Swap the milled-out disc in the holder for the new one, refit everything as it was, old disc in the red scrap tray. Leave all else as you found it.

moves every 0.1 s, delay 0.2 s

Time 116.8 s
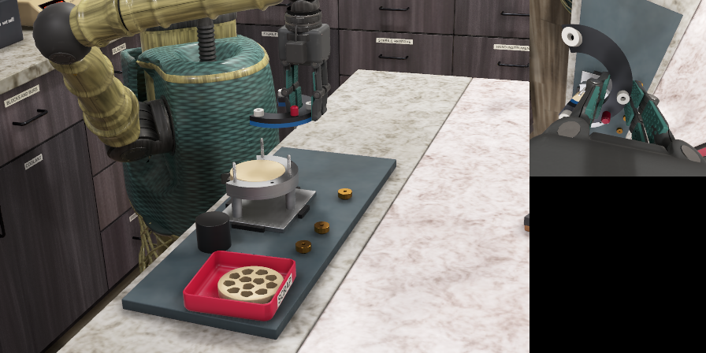C524 R510625611500600501592500461035e397596645

R485500469
R485502470
R487508475
R491513483e496504497
R496512492e497502498
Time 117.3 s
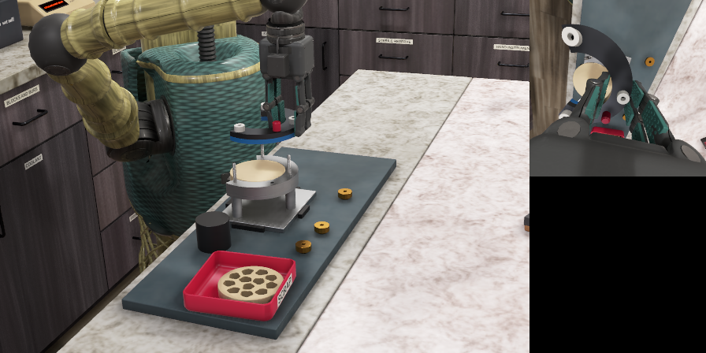C524 R503626595500600501592500461035e396600642

R500509498
R500506500
R500503500
hold
hold
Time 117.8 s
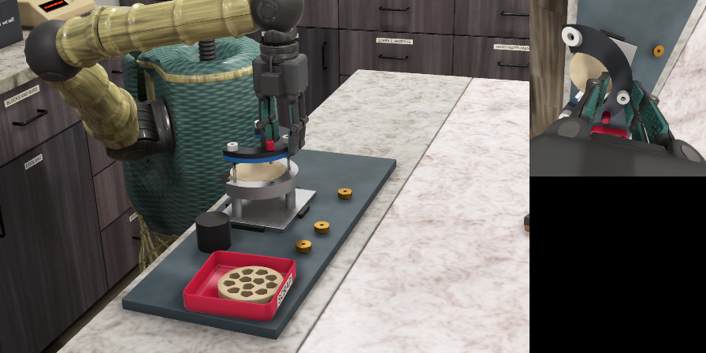C524 R500632590500600500592500461035e394602640

hold
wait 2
R500500501
R500502501
R500503500
R500504500
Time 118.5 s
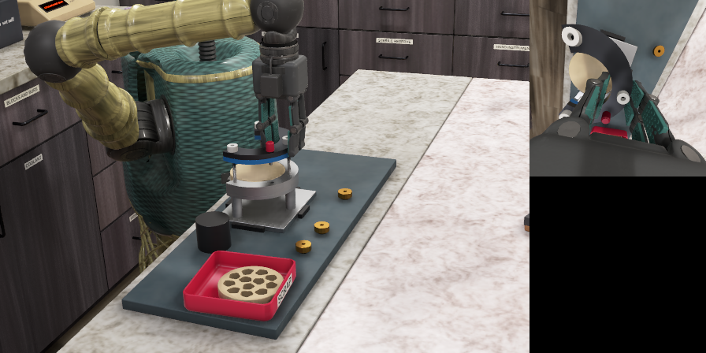C524 R500632590500600500592500461035e394602640

R500504500
R500504501
hold
hold
hold
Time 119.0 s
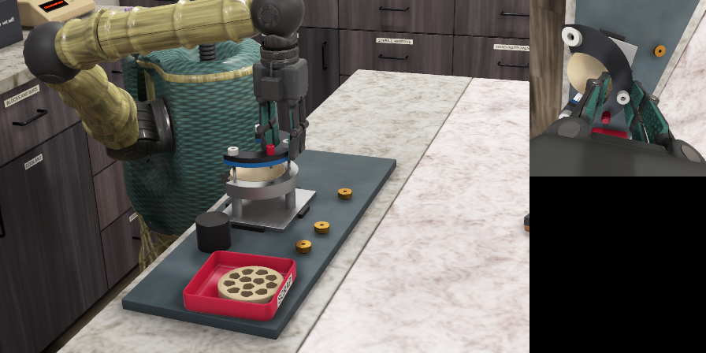C524 R500634590500600500592500461035e394603640

hold
R500503501
R500506501
R500508500
R500507500
R500506501
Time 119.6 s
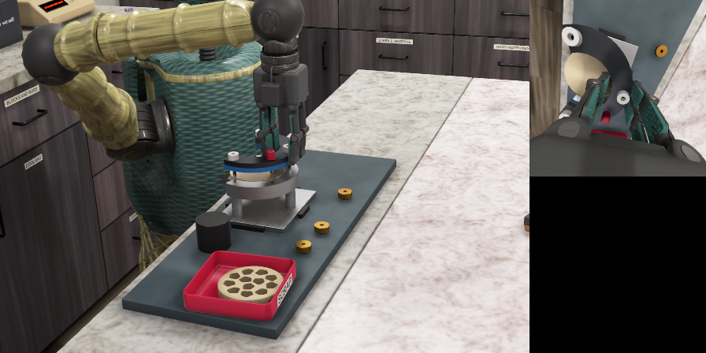C524 R500637590500600500592500461035e393604639

R500506501
R500506501
R500506501
R500505501
R500504501
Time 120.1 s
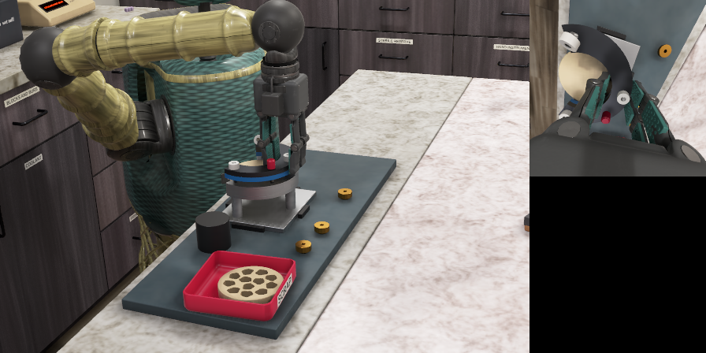C524 R500641590500600500592500461035e392605638

R500503500
hold
hold
R500499500
R500499500500500500515
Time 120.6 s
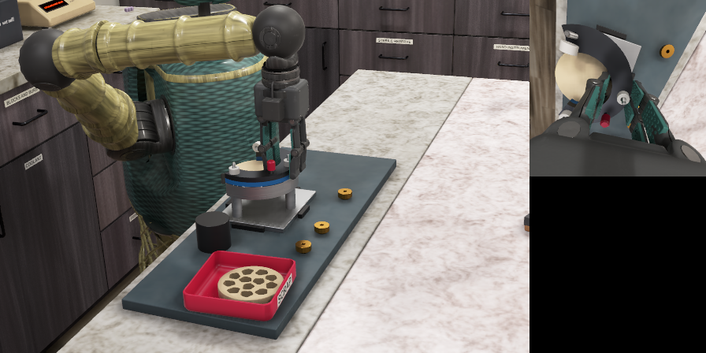C524 R500642590500600500592500461035e392605638

hold
R500499501
hold
R500498500
R500488500
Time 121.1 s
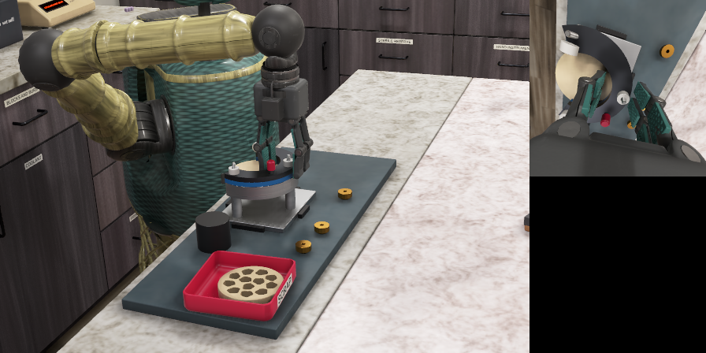C524 R500642590500600500592500461050e392605638

R499477499
R492474488
R484479477
R482490474
R485498479
